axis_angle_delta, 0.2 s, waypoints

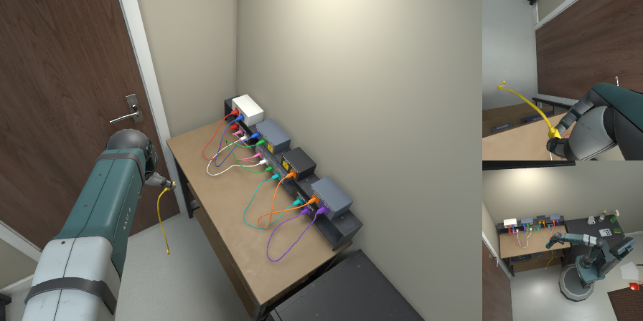R 430 -202 384, -13 -55 -83, 81 43 -41, 1, tips 15 35 124, 16 58 126, 7 44 64. Base. Camera -18 -142 977, 54 -35 -76, -52 -86 3

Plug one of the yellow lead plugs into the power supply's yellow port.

position: 0.0 0.0 0.0; rotation: 0.06 0.97 -0.21 0.1; gripper: 0.0; thumb: 0.0 0.5 -0.1; index: 0.1 -0.7 -0.2; middle: 0.0 0.0 0.0
base: 0.0 0.0 0.0
